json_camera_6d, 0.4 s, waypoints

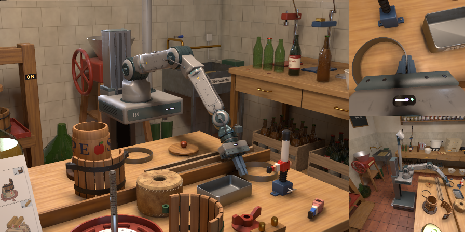R 260 214 1641, 33 88 -35, -86 13 -49, 4. Base. Camera 681, 0 -96 -27
{"arm": {"position": [0.260, 0.214, 1.641], "rotation": [0.386, -0.464, -0.797, -0.863, 0.125, -0.490], "gripper": 0.004}, "base": [0.000, 0.000, 0.000]}

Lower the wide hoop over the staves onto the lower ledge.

{"arm": {"position": [0.223, 0.121, 1.631], "rotation": [0.237, -0.444, -0.864, -0.950, 0.079, -0.301], "gripper": 0.000}, "base": [0.000, 0.000, 0.000]}
